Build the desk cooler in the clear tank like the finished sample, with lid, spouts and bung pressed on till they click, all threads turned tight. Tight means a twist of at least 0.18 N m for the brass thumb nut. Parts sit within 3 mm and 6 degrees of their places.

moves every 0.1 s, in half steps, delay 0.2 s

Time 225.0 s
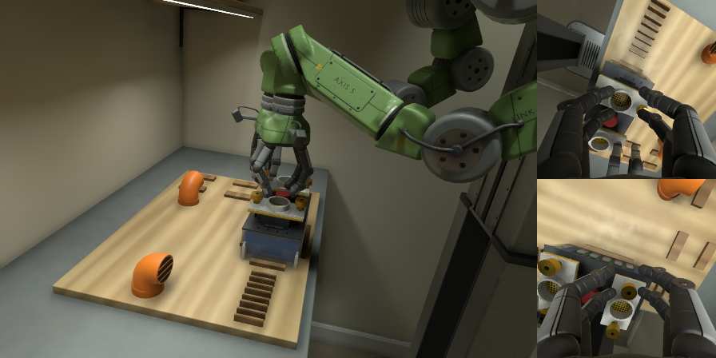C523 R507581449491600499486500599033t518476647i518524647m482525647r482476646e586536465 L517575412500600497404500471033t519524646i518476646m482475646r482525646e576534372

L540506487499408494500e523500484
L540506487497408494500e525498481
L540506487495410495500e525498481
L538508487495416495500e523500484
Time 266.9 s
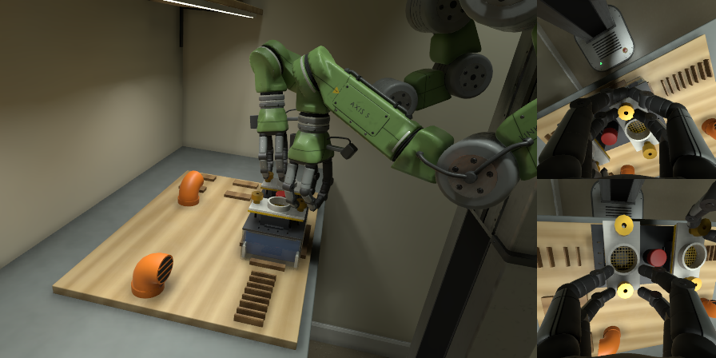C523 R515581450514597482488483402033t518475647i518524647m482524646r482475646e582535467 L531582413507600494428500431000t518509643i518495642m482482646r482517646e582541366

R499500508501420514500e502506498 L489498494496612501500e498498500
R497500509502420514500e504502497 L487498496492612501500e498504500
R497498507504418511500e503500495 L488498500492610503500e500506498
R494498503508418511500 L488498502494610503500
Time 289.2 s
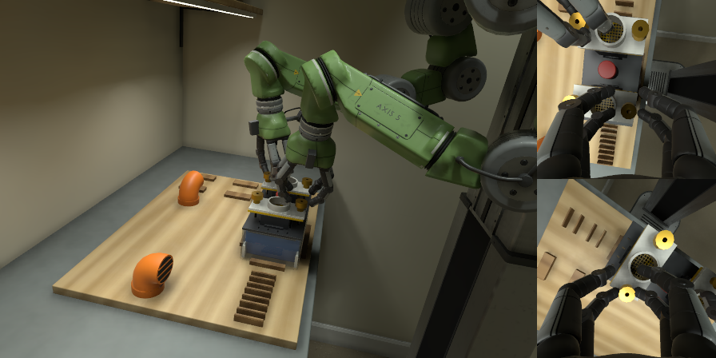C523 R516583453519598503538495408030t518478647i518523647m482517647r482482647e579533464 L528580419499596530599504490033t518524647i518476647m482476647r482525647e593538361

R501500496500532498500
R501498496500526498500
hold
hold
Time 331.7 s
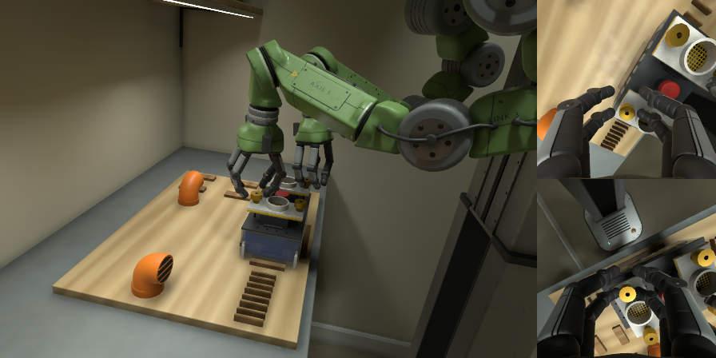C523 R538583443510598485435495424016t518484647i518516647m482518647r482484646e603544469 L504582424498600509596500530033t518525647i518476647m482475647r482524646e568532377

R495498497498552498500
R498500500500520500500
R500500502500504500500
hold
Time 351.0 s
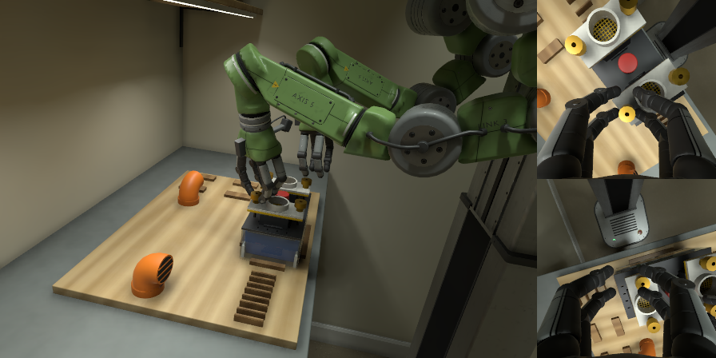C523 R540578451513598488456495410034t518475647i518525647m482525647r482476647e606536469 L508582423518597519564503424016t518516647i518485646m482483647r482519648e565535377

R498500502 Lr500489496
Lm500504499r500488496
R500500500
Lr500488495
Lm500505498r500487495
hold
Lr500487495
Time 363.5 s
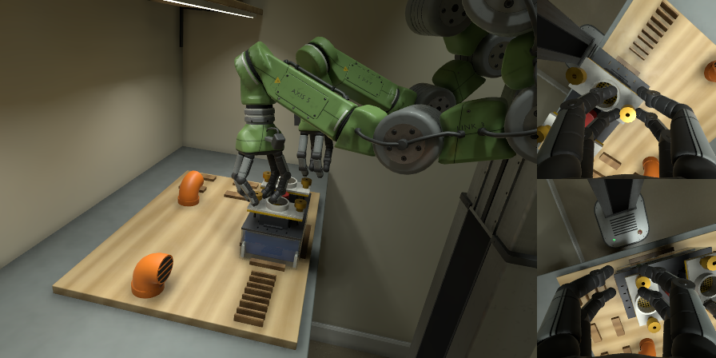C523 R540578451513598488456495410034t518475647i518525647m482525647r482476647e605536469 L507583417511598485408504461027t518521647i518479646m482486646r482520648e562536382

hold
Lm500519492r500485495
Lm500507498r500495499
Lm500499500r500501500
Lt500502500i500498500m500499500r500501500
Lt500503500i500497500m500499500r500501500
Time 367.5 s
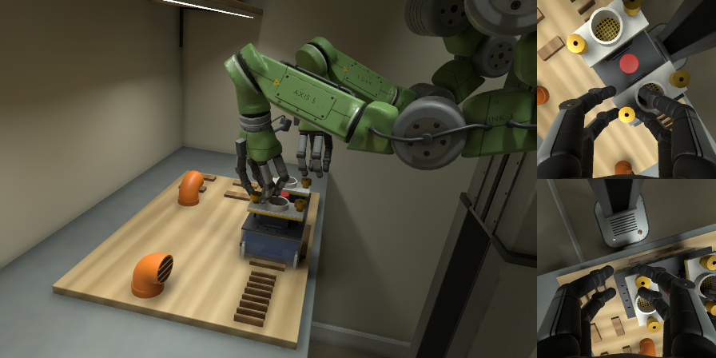C523 R540578451513598488456495410034t518475647i518525647m482525647r482476647e606536469 L508582423518597519567502426031t518524647i518478646m482484647r482519648e565532377

L508500497502540500500
L511500494502572502500
L509500496502558502500
L506500497500524502500
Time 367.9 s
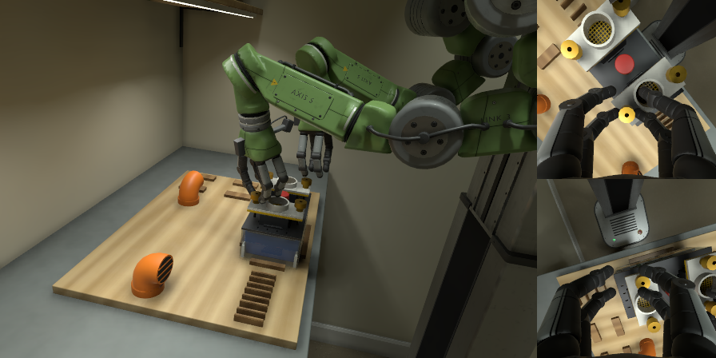C523 R540578451513598488456495410034t518475647i518525647m482525647r482476647e605536469 L509582423521596516553503415031t518524647i518478646m482484647r482519648e565532377

hold
hold
L504500497500518500500
L505500495502532502500
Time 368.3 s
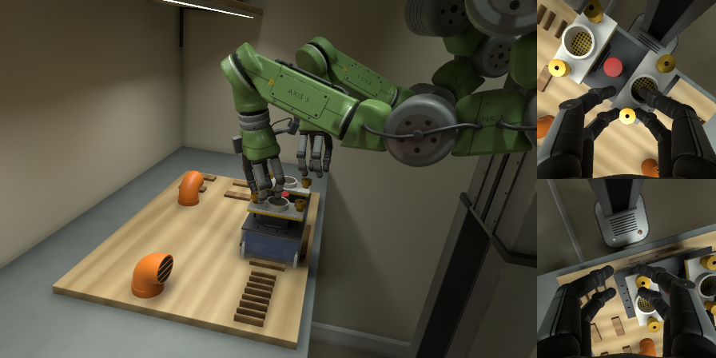C523 R540578451513598488456495410034t518475647i518525647m482525647r482476647e605536469 L510582422522597513537504407031t518524647i518478646m482485646r482519648e563532378

L505500495502526502500
hold
hold
L503500493500540502500
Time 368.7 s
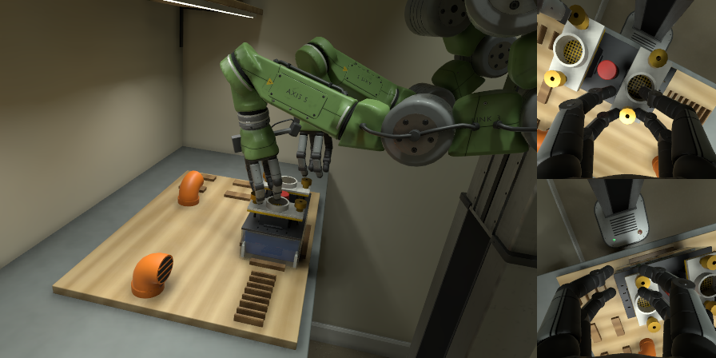C523 R540578451513598488456495410034t518475647i518525647m482525647r482476647e605536469 L510582422523597510523505403031t518524647i518478646m482485646r482519648e562532379

L502502489501572504500
L503500493503558504500
hold
L502500498500504500500
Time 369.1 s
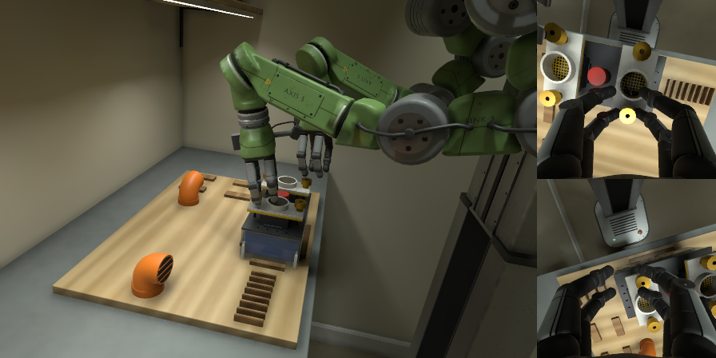C523 R540578451513598488456495410034t518475647i518525647m482525647r482476647e605537469 L510583420524597503492505400031t518524647i518478646m482485646r482520649e561532380

hold
hold
Lm500513495r500487496
Lm500505499r500496499
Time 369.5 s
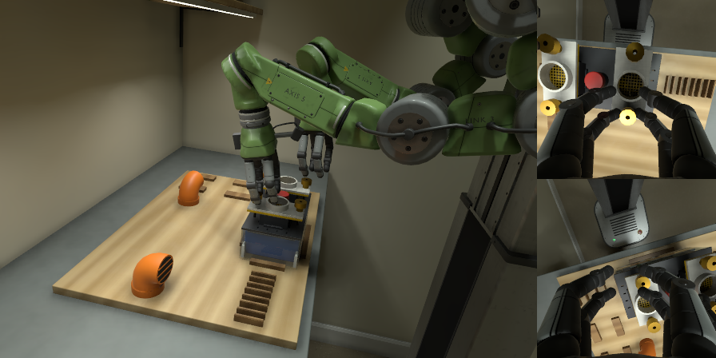C523 R540578451513598488456495410034t518475647i518525647m482525647r482476647e605537469 L510583420524597502487505401031t518524647i518478646m482485646r482519649e561532380

Li500499500m500499500r500501500
Lt500502500i500498500m500499500r500501500
L498500500500494500500m500499500r500501500
L498500502500488500500t500499500i500501500
hold
L502498500m500500499
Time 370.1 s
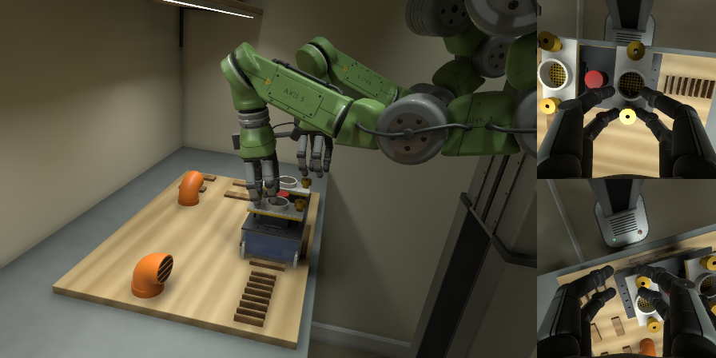C523 R540578451513598488456495410034t518475647i518525647m482525647r482476647e605537469 L510583420524597503491505401034t518526647i518476646m482483647r482522649e561532380

Le502512498
Lr500499499
Lm500501500
hold
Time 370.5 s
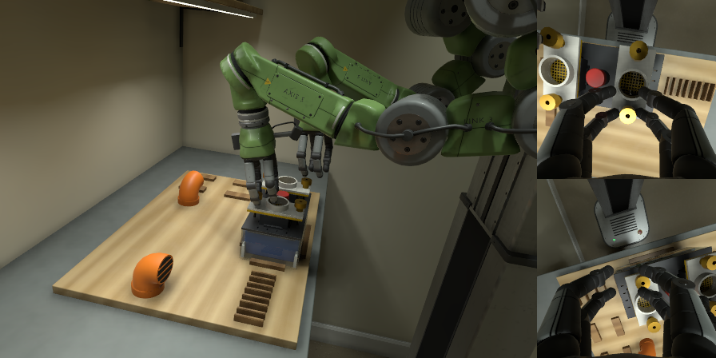C523 R540578451513598488456495410034t518475647i518525647m482525647r482476647e605536469 L510583420524597503492505400030t518524647i518478646m482482646r482522649e561532380

L502498498500498500500r500499500
L499498496500498502500
L499498496500498502500
hold
hold
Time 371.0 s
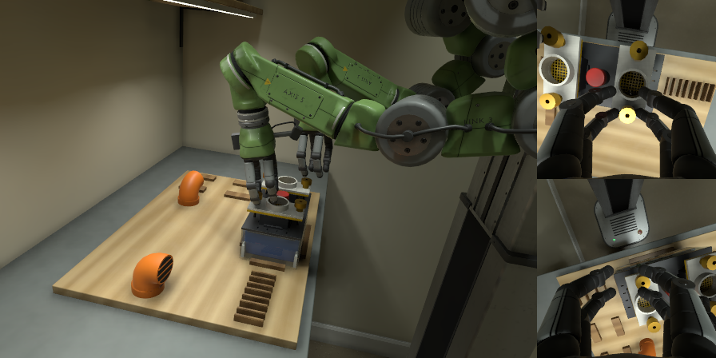C523 R540578451513598488456495410034t518475647i518525647m482525647r482476647e605536469 L510583420524597503493505400030t518524647i518478646m482482646r482522648e561533380

Lm500502499
Lm500503499
hold
L502498498
Lm500504499
hold
L502500498
Lm500499500r500492498
Lm500504500r500476490
Lm500523492r500474489
Lm500523492r500474488
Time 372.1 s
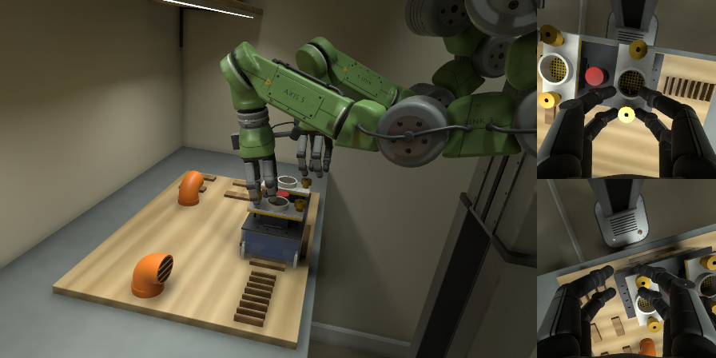C523 R540578451513598488456495410034t518475647i518525647m482525647r482476647e605536469 L509583420523597503494505400030t518524647i518478646m482481647r482519648e561533380

Lr500475488
hold
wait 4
L502498498500528502500
L501498494500554502500
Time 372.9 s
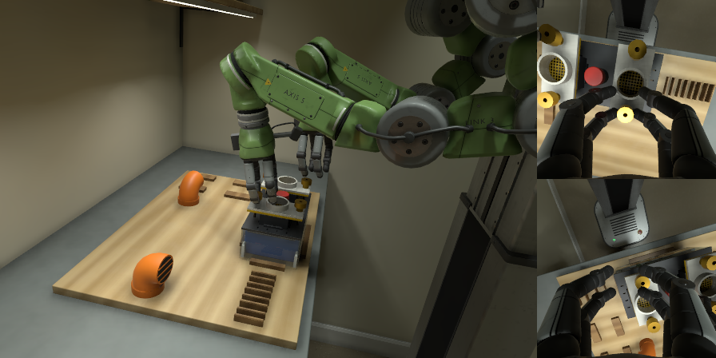C523 R540578451513598488456495410034t518475647i518525647m482525647r482476647e605536469 L509583420523597504494505400030t518524647i518478646m482481647r482516647e561533380

L499498492503564504500
L497498494503562504500
L496498499501540504500
L498498500500516502500
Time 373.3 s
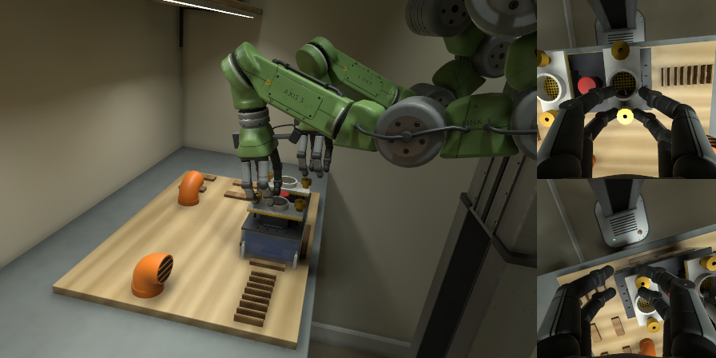C523 R540578451513598488456495410034t518475647i518525647m482525647r482476647e605536469 L509583418522598497460506409030t518524647i518478646m482482647r482516647e561534381

L500498500500504500500
hold
L502498502
R500498500t500498500i500503500m500503500r500497500 Lm500516494r500481492
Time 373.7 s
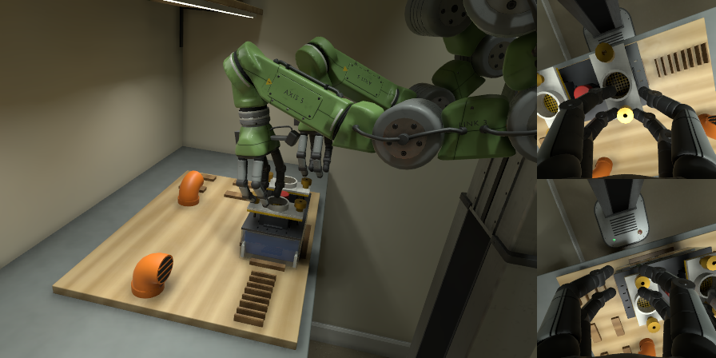C523 R540578451513598488456495410034t518475647i518525647m482525647r482476647e605536469 L509583418521598494449506414030t518524647i518478646m482482647r482516647e560534381

R487496504498492502500t500492500i500508500m500508500r500492500 Lm500506499r500493498
R471492507497480505500t500490500i500510500m500510500r500490500 Lt500501500i500499500m500499500r500501500
R447492512496466509500 Lt500502500i500498500m500499500
R428496517494456511500 L502498500t500503500i500497500m500498499r500501499
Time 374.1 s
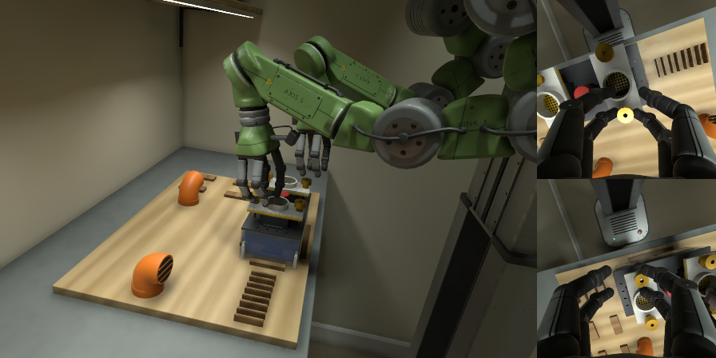C523 R538578452512599488459494409044t518470647i518529647m482529647r482471647e604536469 L509583418521598494449506414030t518524647i518478646m482481648r482517647e560534381

R418500519492450512500 L500484500t500503500i500497500m500497500r500501500
R414500520492446514500 L496472499500500502500t500505500i500494500m500493500r500506500
R412502520495446515500 L480470491501498504500t500509499i500489500m500486499r500516499
R414504520495446517500 L464476480501496506500m500487499r500515499
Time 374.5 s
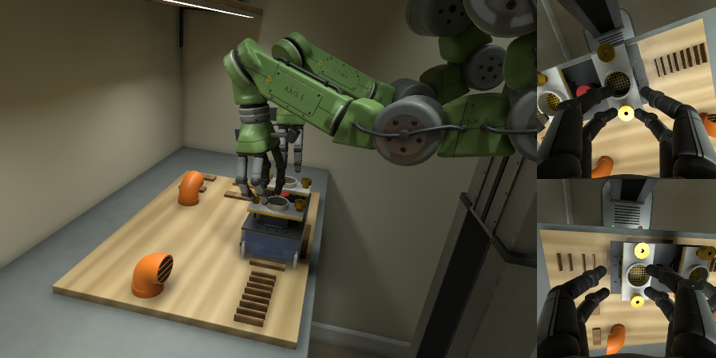C523 R522577455510599486491487401054t518465647i518535647m482535647r482465647e593535467 L509580418520598494449506414037t518527647i518475646m482479647r482520647e560533381

R414506520495446517500 L442484470501494508500t500504500i500495500
R414506518497446517500 L424496461502494512500r500504500
R412508518497446515500 L415506454502494514500m500499500
R412510520497446515500 L413512449503492516500e464518494
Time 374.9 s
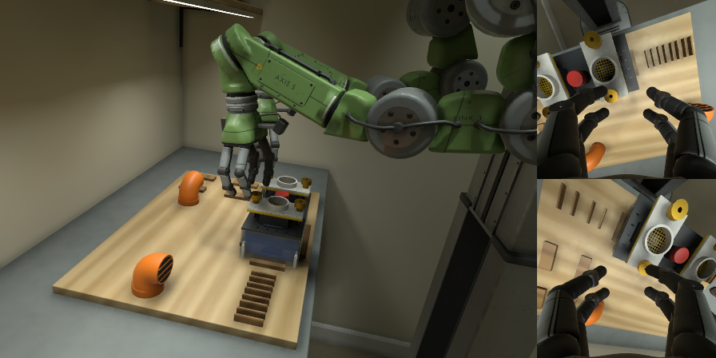C523 R504578459505599485532484406054t518465647i518535647m482535647r482465647e577534468 L499576414516599496451504413054t518535646i518466646m482465647r482535646e557530382

R414510520497446517500 L417518446505490517500
R416512519499446518500 L421522443506490519500
R416514517499446518500 L428524440504492520500
R416518517499446516500 L431528435504490522500
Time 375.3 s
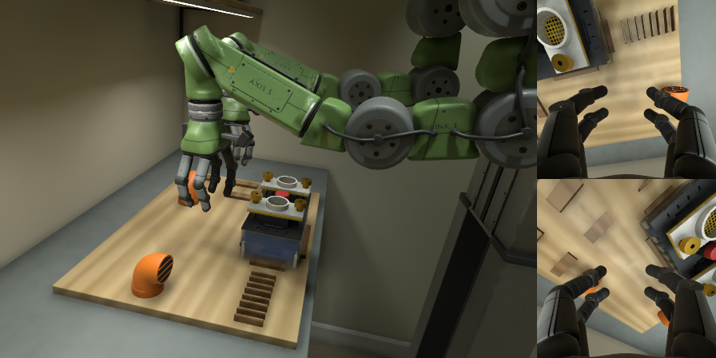C523 R485581463502599484566487426054t518465647i518535647m482535647r482465647e562532469 L480580403506600500456502410054t518535647i518466646m482465646r482535646e549535381

R418522519499448516500 L437532430506490521500e489524475
R424528518501452516500 L442534429506490521500
R443530512500464512500 L456530435506490519500
R467530508500478510500 L472524446505492515500
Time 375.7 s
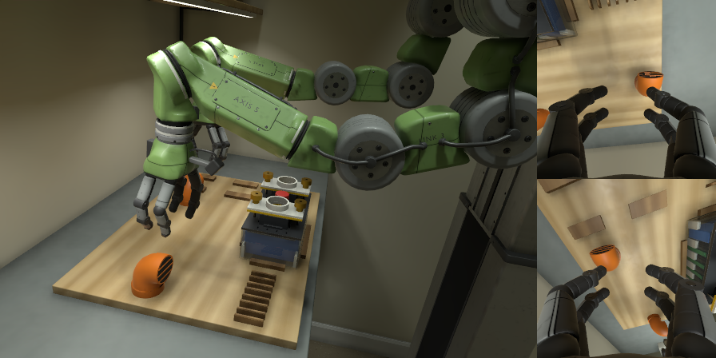C523 R467585467498599483590494457054t518465647i518535647m482535647r482465647e547529471 L465586389493600504463501407054t518535647i518466646m482465646r482535646e544541377

R487520504 L488514470502496510500
R500506502501498504500 L500504490
hold
hold
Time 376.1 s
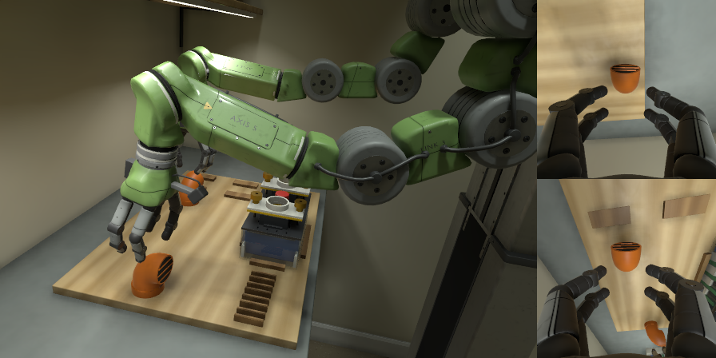C523 R460591469496598483596499470054t518465647i518535647m482535647r482465647e540528473 L459591380484599506467500406054t518535647i518466646m482465646r482535646e545545373

hold
hold
L500500502
hold
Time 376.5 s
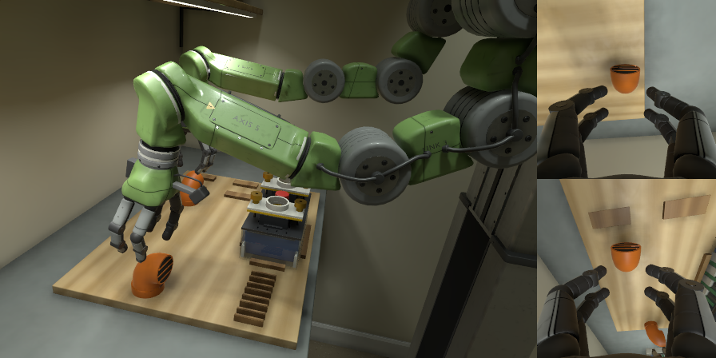C523 R460590469495598483596500470054t518465647i518535647m482535647r482465647e540529473 L459591380484599505467500406054t518535647i518466646m482465646r482535646e545545373

hold
hold
R504516501
R505534503
R503544504
